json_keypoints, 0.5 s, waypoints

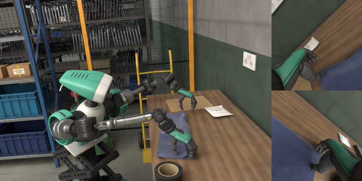R 745 15 20, -1 -1 -100, 87 49 -1, 51, tips 15 14 124, 21 80 125, 4 80 125, -13 81 122, -28 83 110. L 569 398 61, 0 1 -100, -84 -54 0, 47, tips 15 -16 125, 21 -78 126, 4 -78 126, -13 -78 121, -27 -80 109. Camera 1200 -800 642, -62 72 -31, 77 63 -10
{"right": {"points": [746.0, 15.8, 140.0, 714.3, -2.6, 20.3, 776.4, 32.6, 19.7], "thumb": [14.9, 13.8, 124.4], "index": [21.0, 80.3, 125.1], "middle": [3.6, 80.2, 125.4], "ring": [-12.5, 80.6, 121.5], "little": [-27.6, 83.1, 109.6]}, "left": {"points": [569.2, 397.4, 181.3, 540.8, 380.4, 61.2, 597.5, 416.5, 61.5], "thumb": [14.6, -15.8, 124.6], "index": [20.9, -78.0, 125.6], "middle": [3.7, -77.9, 125.5], "ring": [-12.8, -78.4, 121.4], "little": [-27.3, -80.2, 109.4]}}

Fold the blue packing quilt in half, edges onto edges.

{"right": {"points": [747.2, 16.4, 133.4, 715.8, -1.8, 13.5, 778.2, 33.5, 13.2], "thumb": [15.1, 14.1, 124.4], "index": [21.0, 80.6, 125.8], "little": [-27.6, 83.3, 109.6]}, "left": {"points": [569.2, 397.6, 181.7, 541.0, 380.6, 61.6, 597.5, 416.5, 61.9], "thumb": [14.7, -15.6, 124.6], "index": [20.9, -77.2, 125.6], "middle": [3.8, -78.0, 125.5], "ring": [-12.7, -78.6, 121.4], "little": [-27.0, -80.5, 109.3]}}
